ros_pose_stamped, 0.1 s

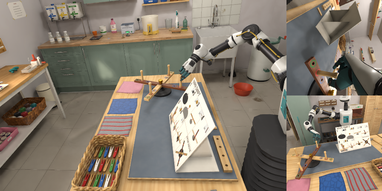R 595 -380 162, 60 0 -80, 2 100 1, 19, tips 15 23 124, 15 71 126, 6 44 74, -10 40 66, -21 40 59. Base. Camera 402 832 770, 33 -79 -51, -94 -33 -10
pose: {position: {x: 0.5952, y: -0.3799, z: 0.1620}, orientation: {x: 0.013, y: 0.949, z: 0.003, w: 0.315}}
gripper: {position: 0.0193}
thumb: {thumb_x: 0.0147, thumb_y: 0.0228, thumb_z: 0.1241}
index: {index_x: 0.0151, index_y: 0.0705, index_z: 0.1255}
middle: {middle_x: 0.0064, middle_y: 0.0436, middle_z: 0.0741}
ring: {ring_x: -0.0103, ring_y: 0.0405, ring_z: 0.0663}
little: {little_x: -0.0213, little_y: 0.0395, little_z: 0.0592}
base: {forward: 0.0000, left: 0.0000, turn_left: 0.000}

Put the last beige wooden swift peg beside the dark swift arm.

pose: {position: {x: 0.5714, y: -0.3804, z: 0.1921}, orientation: {x: 0.013, y: 0.949, z: 0.003, w: 0.315}}
gripper: {position: 0.0192}
thumb: {thumb_x: 0.0148, thumb_y: 0.0229, thumb_z: 0.1242}
index: {index_x: 0.0147, index_y: 0.0704, index_z: 0.1256}
middle: {middle_x: 0.0063, middle_y: 0.0429, middle_z: 0.0734}
ring: {ring_x: -0.0103, ring_y: 0.0405, ring_z: 0.0665}
little: {little_x: -0.0216, little_y: 0.0395, little_z: 0.0585}
base: {forward: -0.0002, left: 0.0001, turn_left: 0.000}
